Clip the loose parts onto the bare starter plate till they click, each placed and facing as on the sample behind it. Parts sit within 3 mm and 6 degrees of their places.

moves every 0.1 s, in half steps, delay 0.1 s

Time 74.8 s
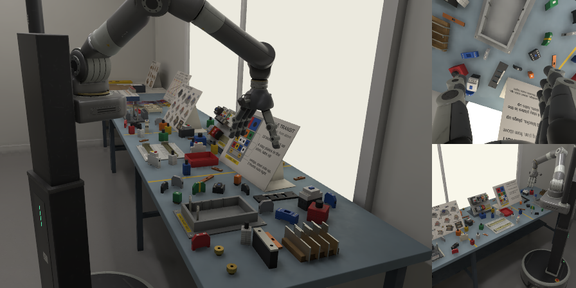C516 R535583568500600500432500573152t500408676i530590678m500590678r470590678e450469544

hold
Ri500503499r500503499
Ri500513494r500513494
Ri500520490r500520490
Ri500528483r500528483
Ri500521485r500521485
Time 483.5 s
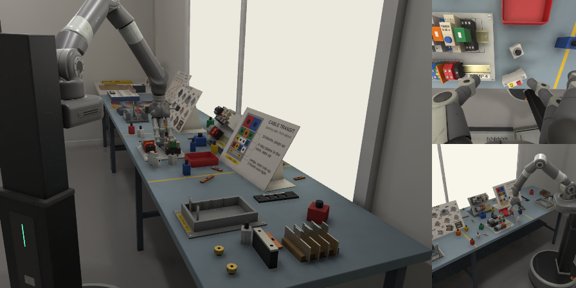C516 R432616667500600500547500412100t500437676i530624657m500560678r470624657e385464639

R476506444498440501500
R483520461499460503500
R492530481499480503500
R498522494
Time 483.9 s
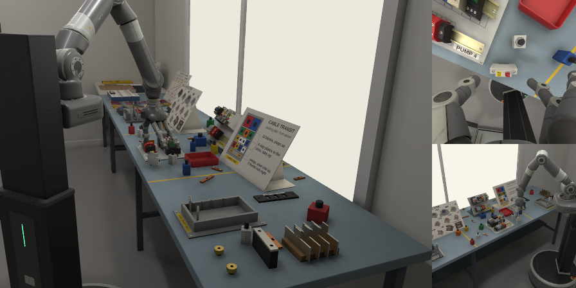C516 R428621658499600500573500432100t500437676i530624657m500560678r470624657e392462635

R500506500500500500500
R499500498
R499500498
hold
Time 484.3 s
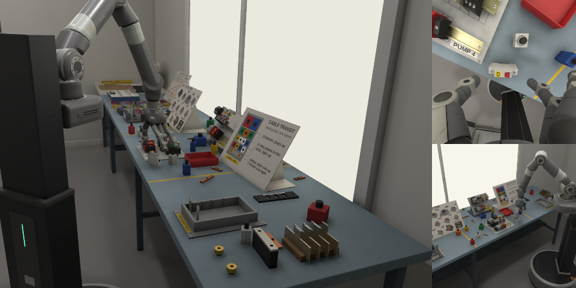C516 R428621658500600500573500432100t500437676i530624657m500560678r470624657e392462635

hold
hold
hold
R502518503
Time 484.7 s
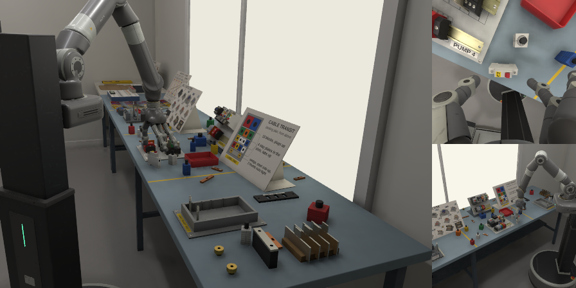C516 R428621658500600500573500432100t500437676i530624657m500560678r470624657e392462635

R503536505499500498500
R503550505
R501552504
R500546500
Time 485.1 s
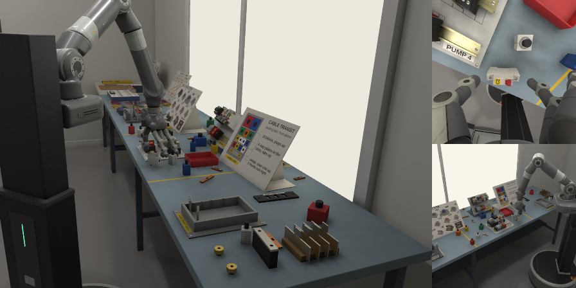C516 R428631659500600499573499432100t500437676i530624657m500560678r470624657e396470640

R500534500
R500518500
R500506500
hold
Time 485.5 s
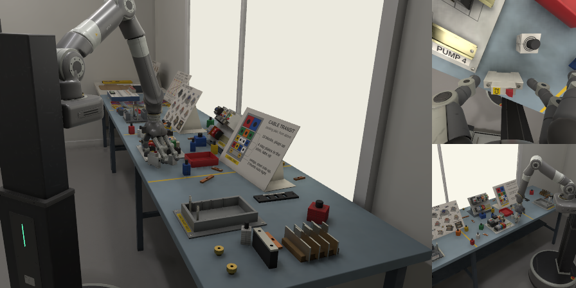C516 R428636659500600500573499432100t500437676i530624657m500560678r470624657e399474641

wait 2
Rt500509500m500491500
Rt500512500m500488500
Rm500488500
Rt500507500m500495500
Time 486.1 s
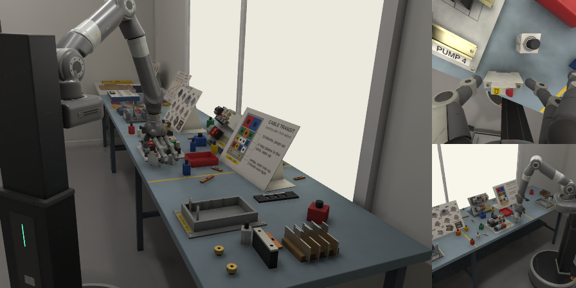C516 R428636659500600500573499432080t500446676i530624657m500550678r470624657e399474641

Rt500504500m500495500
Rt500505500i500499501m500490499r500499501
Rt500520497i500495504m500467493r500495505
Rt500534492i500493506m500448482r500493506
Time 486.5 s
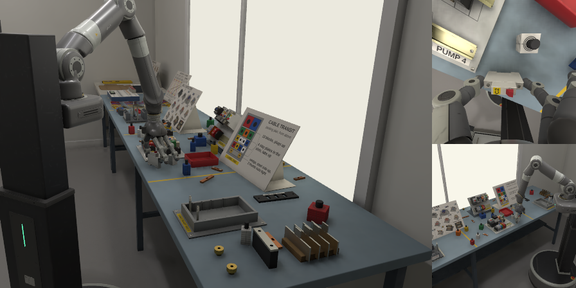C516 R428636659500600500573499432075t500449676i530623658m500546678r470623658e399474641

Rt500537491i500492506m500446480r500493506
Rt500535492i500492506m500450483r500492506
Rt500530494i500492506m500455487r500492506
Rt500527495i500492505m500460489r500492506
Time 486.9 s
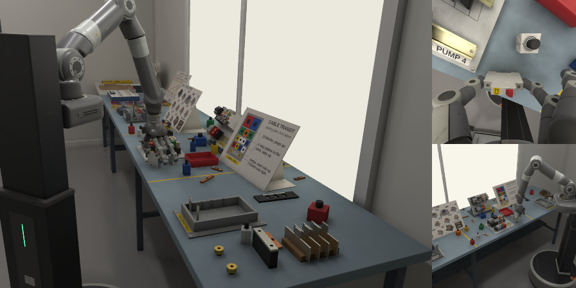C516 R428636659500600500573499432073t500450675i530612666m500546678r470612667e399474641

Rt500524496i500492505m500464491r500492505
R500488500t500522497i500492505m500467493r500493505
R499468498t500521497i500492505m500468493r500495503
R500448500500494500500i500492504r500496502
